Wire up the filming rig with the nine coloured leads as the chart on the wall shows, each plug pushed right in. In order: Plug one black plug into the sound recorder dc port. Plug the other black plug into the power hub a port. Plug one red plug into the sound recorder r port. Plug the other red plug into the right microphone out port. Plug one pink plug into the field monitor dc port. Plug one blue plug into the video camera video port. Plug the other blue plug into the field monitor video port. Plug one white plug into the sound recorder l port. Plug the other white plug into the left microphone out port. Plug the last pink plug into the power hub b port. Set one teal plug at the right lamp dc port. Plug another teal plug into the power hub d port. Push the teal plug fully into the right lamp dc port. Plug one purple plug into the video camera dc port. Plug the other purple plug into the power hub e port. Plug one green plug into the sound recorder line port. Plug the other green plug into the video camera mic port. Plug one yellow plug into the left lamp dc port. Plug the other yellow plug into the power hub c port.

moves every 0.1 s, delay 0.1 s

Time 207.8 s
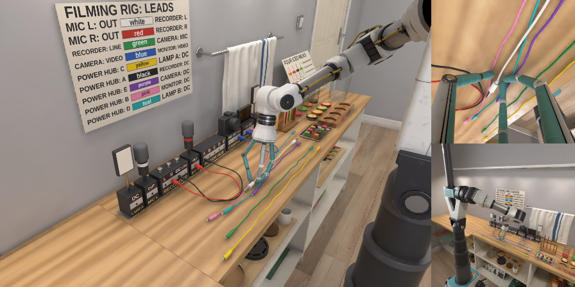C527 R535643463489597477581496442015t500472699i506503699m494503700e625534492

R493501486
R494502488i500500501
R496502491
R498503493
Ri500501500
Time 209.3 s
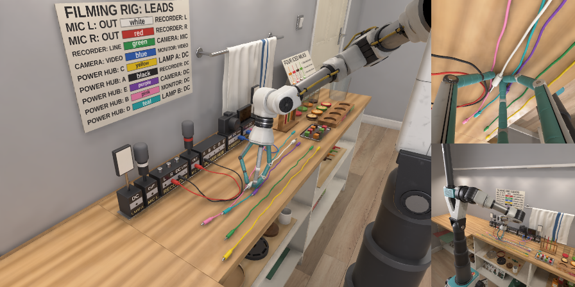C527 R532643459488597477581496442011t500475699i505502700m495502701e622535491

Rt500504501
Rt500504500i494497499
R501500496i494498498m508497497
R501495496499500499500t500508498i487494495m515494494
R501485497t500513496i481491491m522490490
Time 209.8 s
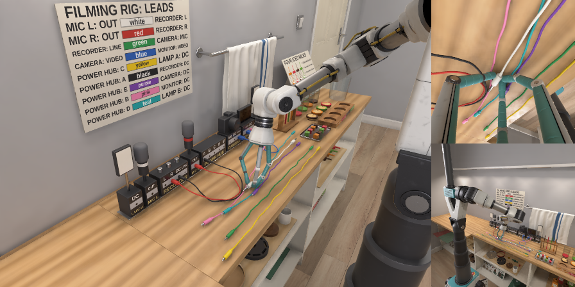C527 R533643459489597476582495442009t500477700i504501700m495500701e622535491

R500475498m520491491
R500473499t500509497i484493493m517492492
R500476498
R500485499
hold
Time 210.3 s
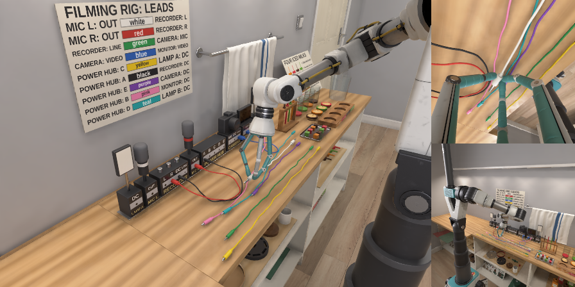C527 R532634459489596476581495442007t500478699i504501700m496500701e624531493

hold
R500498499
hold
hold
R497493497500502500500
R493487495500506500500
